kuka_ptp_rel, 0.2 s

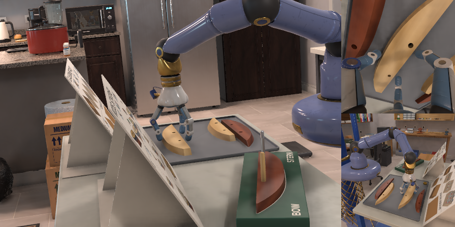R joints -31 67 -67 93 66 68 126, 554 -93 28, -1 0 -100, -100 -2 1, 84, tips 0 -50 147, 43 25 147, -43 26 147. Torso joints 530. Base. Camera 779 1428 441, -14 -97 -22, -98 16 -9

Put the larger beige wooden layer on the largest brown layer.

PTP_REL {A1 0.34, A2 0.36, A3 0.79, A4 0.22, A5 0.82, A6 -0.88, A7 -0.51}
GRIP(83.9)
